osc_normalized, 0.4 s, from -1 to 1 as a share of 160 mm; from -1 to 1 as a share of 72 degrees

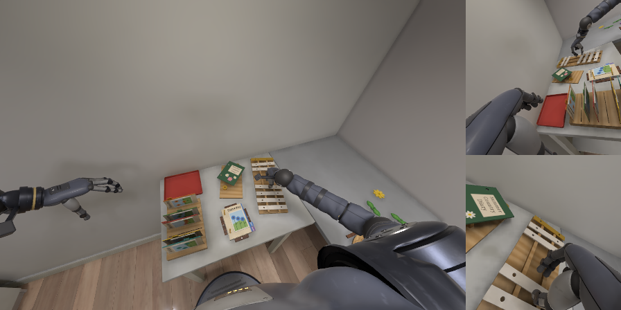R 494 -351 62, -1 0 -100, 94 -35 -1, 28, tips 14 25 124, 24 68 125, 6 68 126, -10 40 66, -21 39 59. L 484 314 281, 0 -24 -97, -51 84 -21, 96, tips 15 12 123, 21 -106 124, 4 -106 125, -13 -107 122, -28 -104 102. Base. Camera 125 -26 771, 64 -21 -74, -31 -95 0

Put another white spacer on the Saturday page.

[0.001, 0.000, -0.035, 0.000, -0.004, 0.003, 0.42, 0.000, 0.000, 0.000, 0.000, 0.000, 0.000, 0.000, 0.000, 0.000, 0.000, 0.000, 0.000, 0.000, 0.000, 0.000, 0.000, 0.000, 0.000, 0.000, 0.000, 0.000, -1.00, 0.000, 0.000, 0.000, 0.000, 0.000, 0.000, 0.000, 0.000, 0.000, 0.000, 0.000, 0.000, 0.000, 0.000, 0.000, 0.000, 0.000, 0.000]
